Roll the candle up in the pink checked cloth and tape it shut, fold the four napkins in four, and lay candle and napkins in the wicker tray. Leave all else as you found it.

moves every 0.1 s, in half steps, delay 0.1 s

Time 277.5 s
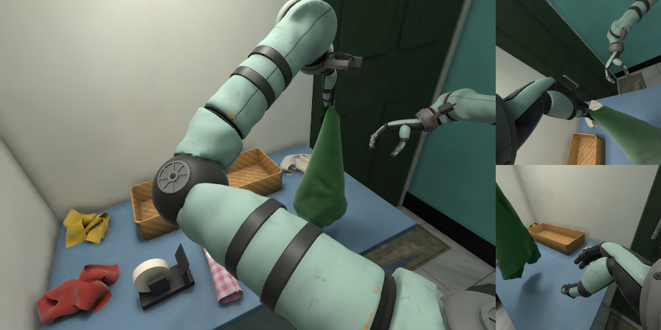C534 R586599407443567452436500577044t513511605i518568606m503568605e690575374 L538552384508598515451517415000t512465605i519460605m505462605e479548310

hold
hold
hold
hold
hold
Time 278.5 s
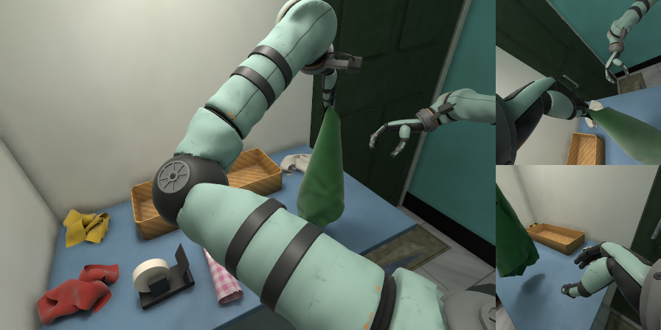C534 R586599407443567452436500577044t513511605i518568606m503568605e690575374 L538552384508598515451517415000t512465605i519460605m505462605e479548310

hold
hold
hold
hold
R497496497t500505500i500496500m500495500 L500496497500504500500
R494496497t500506500i500495500 L499496499500508500500
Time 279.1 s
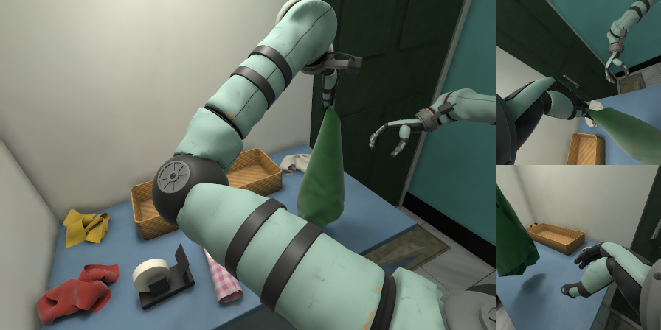C534 R586599407443567452436500577044t513511605i518568606m503568605e690575374 L538552384508598515451517415000t512465605i519460605m505462605e479548310

R492496497i500495500m500495500 L499498499500510500500
R490494498499498501500t500501500i500499500m500499500 L499498499500514500500
R489492497t500506499i500496499m500498499 L499498499500516500500
R487494496500498500500t500502500i500497500m500498500 L499498499500516500500
R489494494500498500500t500506499i500496499 L499498499499518501500
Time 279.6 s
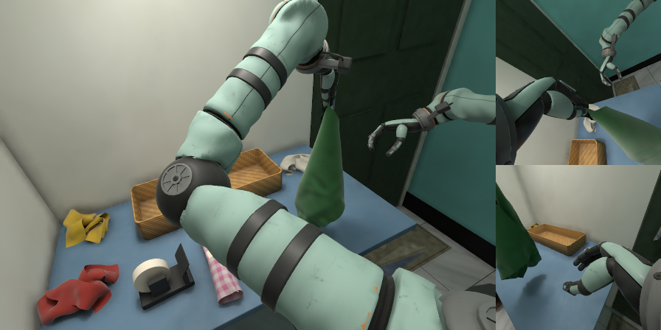C534 R583599407443566451435500576034t513516605i518563605m503563605e688575375 L537552385510599514441517421000t512465605i519460605m505462605e479550312

R487494496t501512497i499492498m500495499 L499498499499518501500
R487494496501498501500t500499500i500501500m500499500 L499498499500516500500
R487494496i500502501 L499498499500516500500
R487494496499498501500 L499496499500518500500
R489494497 L499496499500518500500
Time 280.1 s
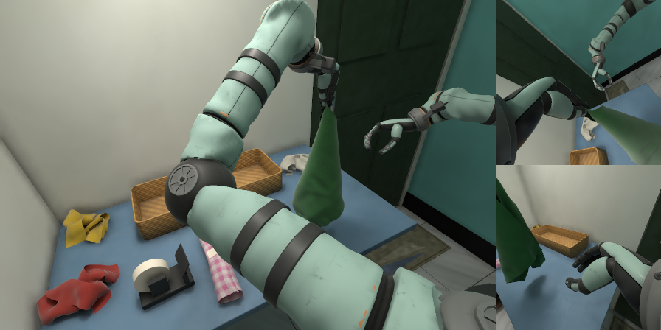C534 R580598406444566450434500575025t513521604i518559605m503559605e686576376 L537552385512599511429516432000t512465605i519460605m505462605e481551314

R489494497500498500500m500501500 L500498500499516501500
R489494497500498500500 L500498500499516501500
R487494496500498500500 L499498499500518500500
R487494496500498500500 L499498499500518500500
R487494496499498501500 L499498499500516500500
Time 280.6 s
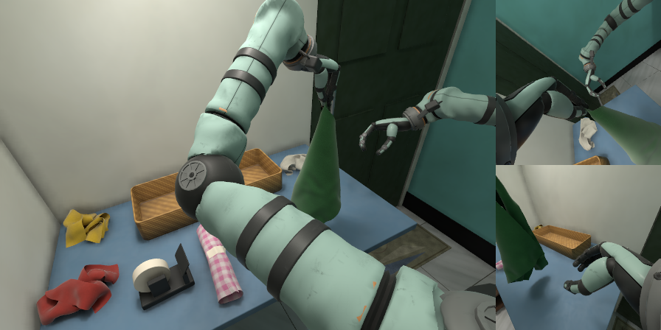C534 R577597406445566449432500573030t513518604i518560605m503561605e682577378 L537552386513599509418515445000t512465605i519460605m505462605e483552317

R487494496 L499496499501516501500
R489494497500498500500 L499498499501518501500
R489492497 L499498499499518501500
R487492496501498501500 L500498500499516501500
R487494496 L500498500500516500500
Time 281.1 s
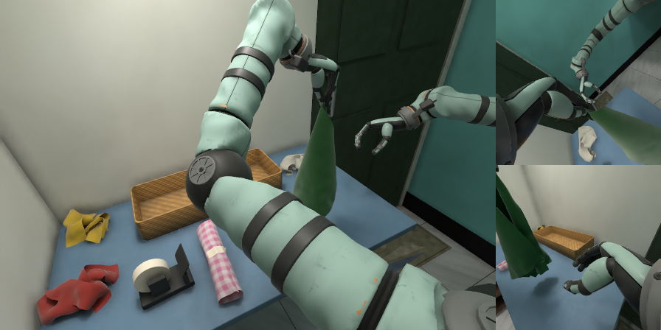C534 R573596405445565447431501572030t513518604i518560605m503561605e679577380 L537553386514599506410515459000t512465605i519460605m505462605e486552320

R490494496499498501500 L499498499500516500500
R490494496 L499498499501516501500
R492494497 L500498497501512501500
R494496497 L500496497499508501500
hold
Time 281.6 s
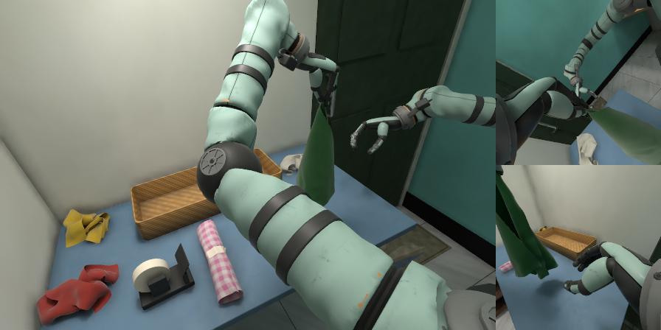C534 R570596405446564446430500571030t513518604i518560605m503561605e677578381 L537553387514599504405514472000t512465605i519460605m505462605e489551322

L500498497500502500500
hold
hold
hold
hold
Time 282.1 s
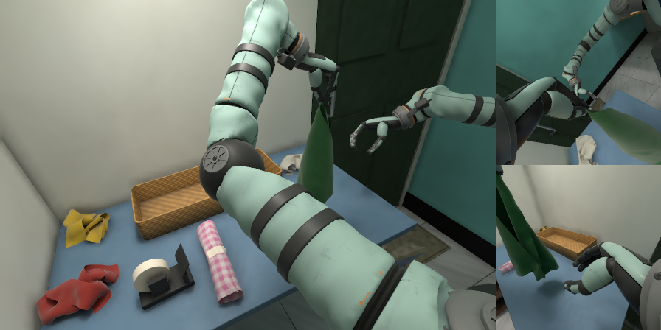C534 R570596405446564446430500571030t513518604i518560605m503561605e677578381 L536553387513599503404514475000t512465605i519461605m505462605e490551323

hold
hold
hold
hold
hold
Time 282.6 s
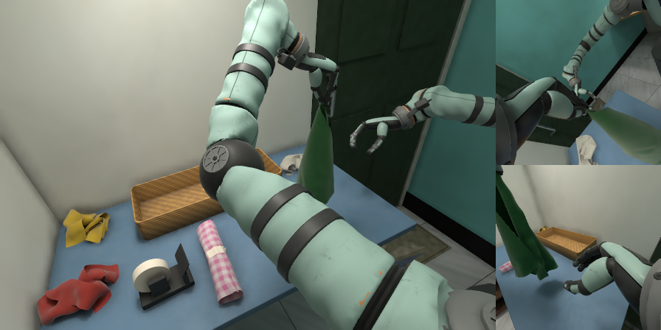C534 R570596405446564446430500571030t513518604i518560605m503561605e677578381 L537553387513599503404514475000t512465605i519461605m505462605e490551323

hold
hold
hold
hold
hold
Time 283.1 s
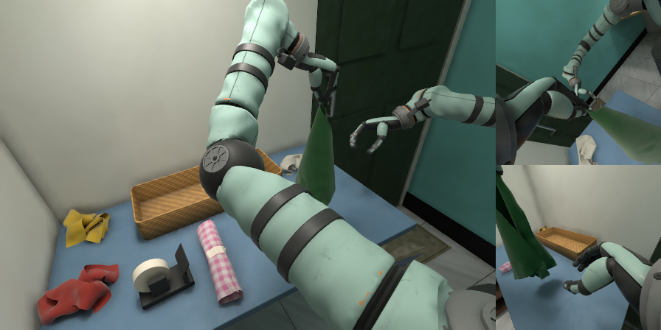C534 R570596405446564446430500571030t513518604i518560605m503561605e677578381 L537553387513599503404514475000t512465605i519460605m505462605e490551323

hold
hold
hold
hold
hold
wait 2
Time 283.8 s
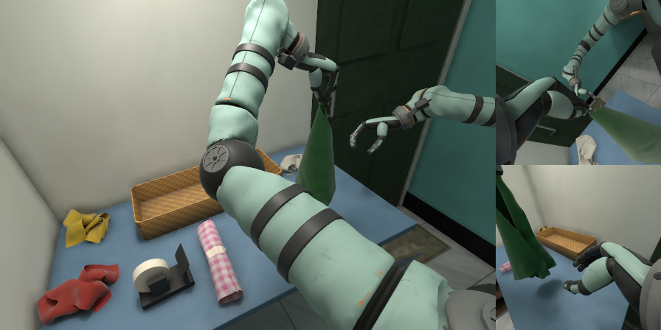C534 R570596405446564446430500571030t513518604i518560605m503561605e677578381 L537553387513599503404514475000t512465605i519460605m505462605e490551323

hold
hold
hold
hold
hold
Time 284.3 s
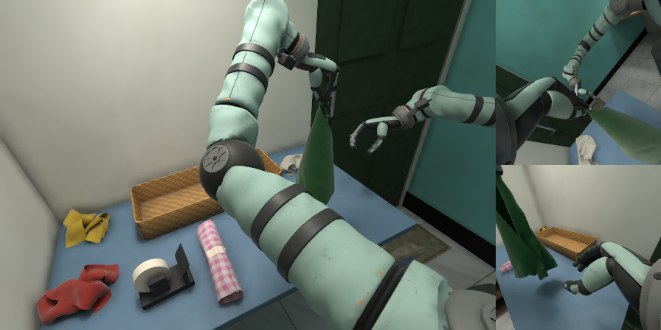C534 R570596405446564446430500571030t513518604i518560605m503561605e677578381 L537553387513599503404514475000t512465605i519460605m505462605e490551323

hold
hold
hold
hold
hold
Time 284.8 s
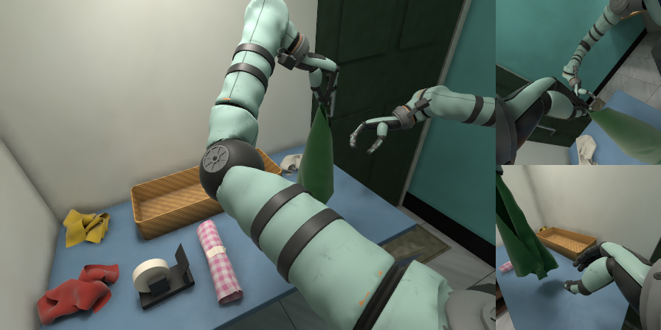C534 R570596405446564446430500571030t513518604i518560605m503561605e677578381 L537553387513599503404514475000t512465605i519460605m505462605e490551323

hold
hold
R492498497499494501500
R485500496499488501500
R477502494497482503500
R470504492496478504500
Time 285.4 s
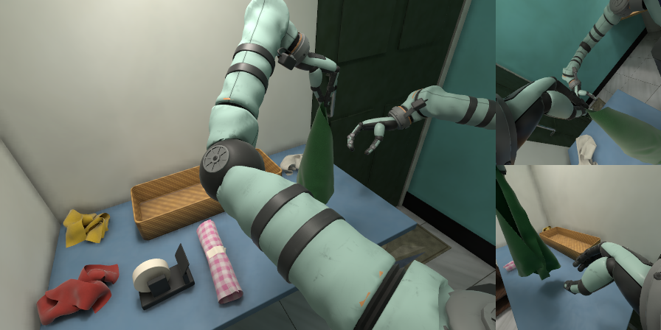C534 R568596405449563442425500566030t513518604i518560605m503561605e674579382 L537553387513599503404514475000t512465605i519460605m505462605e490551323

R469506491496478504500
R469508491496480504500
R470508490496480504500
R472508491496482504500
R473508490496484501500
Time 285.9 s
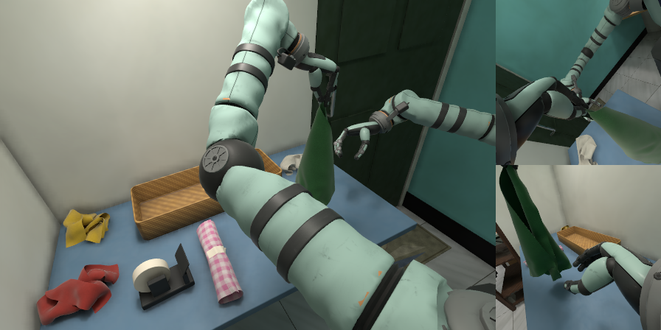C534 R560599402460558429413500549030t513518604i518560605m503561605e661585384 L536553387513599503404514475000t512465605i519460605m505462605e490551323

R475510488497484500500
R476510490499488501500
R476510490499490501500
R479510487499492501500
R480510488499494501500
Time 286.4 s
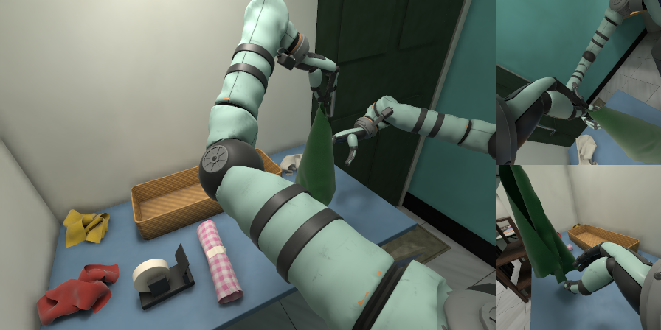C534 R553602400468555423407500538030t513518604i518560605m503561605e650588385 L536553387513599503404514475000t512465605i519460605m505462605e490551323

R483510488
R483510486 L500496497
R488512481
R493512476500500500500
R493512473
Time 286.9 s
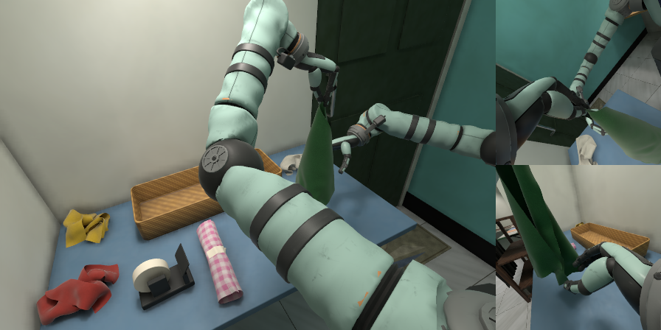C534 R549606396470554422407500536030t513518604i518560605m503561605e646590384 L536553387513599503404514475000t512465605i519460605m505462605e490551323

R493512473
R493512473
R493512476
R493508482
R496504487
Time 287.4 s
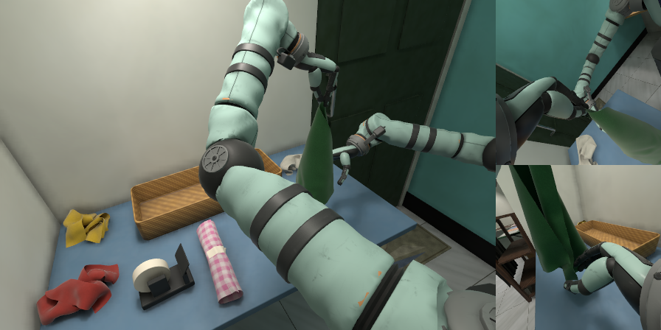C534 R547610390470554422407500536030t513518604i518560605m503561605e647594383 L536553387513599503404514475000t512465605i519460605m505462605e490551323

R500502492
hold
hold
hold
Rt500505500i500495500m500495500
hold
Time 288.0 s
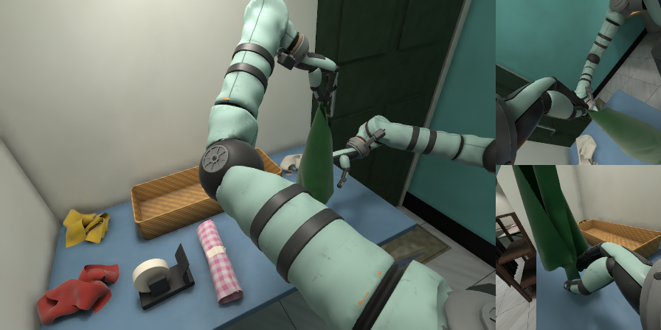C534 R546611389470554422407500536030t513518604i518560605m503561605e647595383 L536553387513599503404514475000t512465605i519460605m505462605e490551323

Rt500505500i500494500m500495500
Rt500504500i500494500m500495500
Rt500504500i500494500m500495500
Ri500494500m500495500
Rt500504500i500494500m500495500
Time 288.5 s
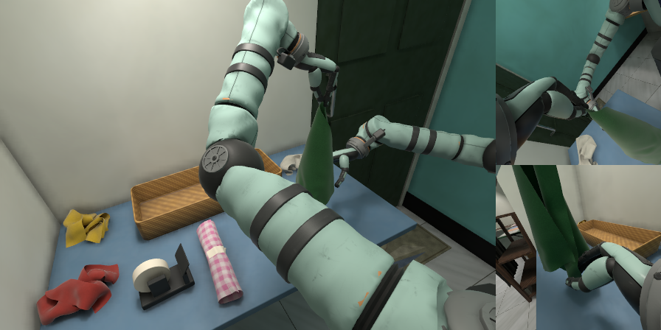C534 R546611389470554422407500536014t513525604i518551606m503553605e647595383 L536553387513599503404514475000t512465605i519460605m505462605e490551323

Rt500504500i500494500m500495500
Rt500504500i500494500m500495500
Rt500504500i500493499m500495500
Rt500504500i500493498m500495500
Rt500505500i500494498m500495500
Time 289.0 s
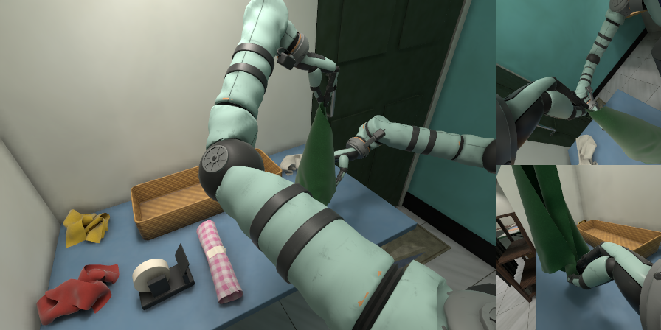C534 R546611389470554422407500536001t513530605i518543606m503545605e647595383 L536553387513599503404514475000t512465605i519460605m505462605e490551323

Rt500505500m500494500
Rt500507500m500494500
Rt500507498i499497499m500497499
Rt501517494i498490496m501494496
Rt502525490i497484493m501491495
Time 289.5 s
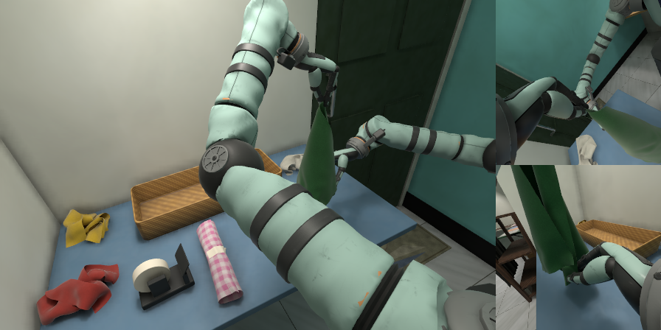C534 R546611389470554422407500536000t513531606i518542606m503541607e647595383 L536553387513599503404514475000t512465605i519460605m505462605e490551323

Rt502526489i498484492m501490495
hold
hold
hold
hold
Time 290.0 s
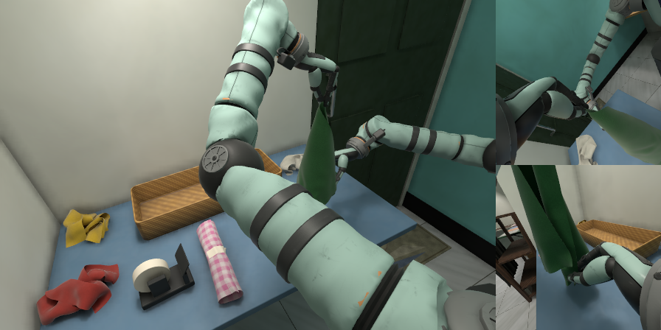C534 R546611389470554422407500536000t513532605i518541605m502540606e647595383 L536553387513599503404514475000t512465605i519460605m505462605e490551323

hold
hold
hold
R501496499
R507494504504502499500 L500498500503500500500
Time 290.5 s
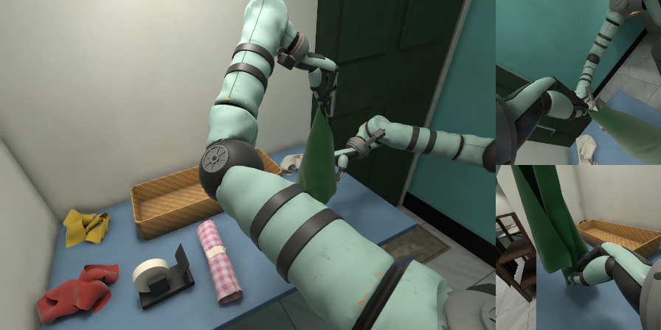C534 R546611389470554422407500536000t513532605i518541605m502540606e647595383 L536553387513599503404514475000t512465605i519460605m505462605e490551323

R513492510507502499500 L500498503
R520488517510504496500 L500498506504498499500
R527484522513506496500 L498500510506498500500
R529482525516504496500 L498502510508500500500
R531480526514504495500 L497502511508500500500
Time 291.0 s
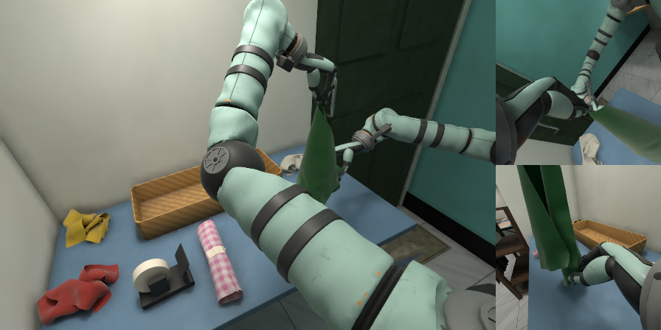C534 R551609394469562428408499539000t513532605i518541605m502540606e651592384 L536553389514599507405515474000t512465605i519460605m505462605e490552323

R529480527514506495500 L496502510507498499500
R529480527514506495500 L496504510507498499500
R529478525514506495500 L496504510507498502500
R529478525514506495500 L496504510507498502500
R531478526514506495500 L497506508507500499500
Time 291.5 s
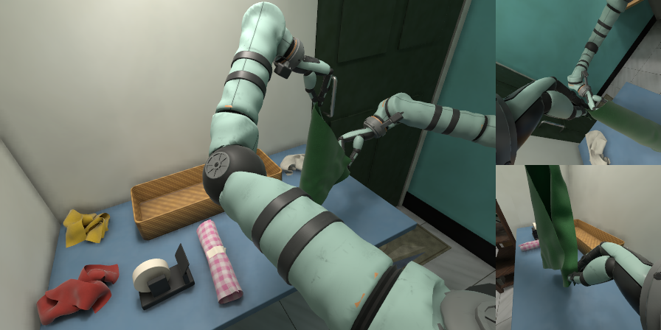C534 R559605402468573439410498544000t513532605i518541605m502540606e658585385 L535555393514598514405517474000t512465605i519460605m505462605e491554324

R529476525514506495500e520470503 L497508508507500499500
R528476526514504495500 L496508507506498500500
R528476526514504495500 L496508507506498500500
R528474523513506493500 L496510507508500500500
R528472523513506493500 L494512508508500500500
